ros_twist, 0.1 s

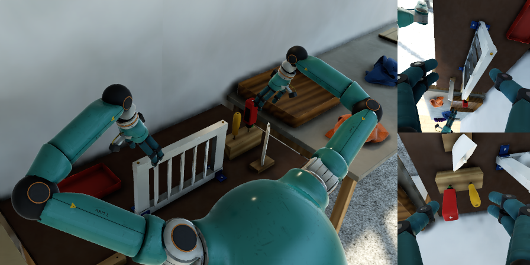R 499 -467 1041, 31 12 -94, -6 99 10, 75, tips 0 -47 145, 12 45 147, -12 45 147. L 393 128 1135, 10 -36 -93, 97 26 1, 79, tips 0 49 145, 12 -47 147, -12 -47 147. Base. Camera -460 610 1935, 63 -50 -60, -59 -81 6

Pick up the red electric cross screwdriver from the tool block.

right_twist: {linear: {x: 0.063, y: -0.031, z: -0.006}, angular: {x: -0.07, y: -0.13, z: 0.05}}
right_gripper: {position: 0.076}
right_thumb: {thumb_x: 0.000, thumb_y: 0.000, thumb_z: 0.000}
right_index: {index_x: 0.000, index_y: 0.000, index_z: 0.000}
right_middle: {middle_x: 0.000, middle_y: 0.000, middle_z: 0.000}
left_twist: {linear: {x: 0.000, y: 0.000, z: 0.000}, angular: {x: 0.00, y: 0.00, z: 0.00}}
left_gripper: {position: 0.080}
left_thumb: {thumb_x: 0.000, thumb_y: 0.000, thumb_z: 0.000}
left_index: {index_x: 0.000, index_y: 0.000, index_z: 0.000}
left_middle: {middle_x: 0.000, middle_y: 0.000, middle_z: 0.000}
cmd_vel: {linear: {x: 0.000, y: 0.000}, angular: {z: 0.00}}
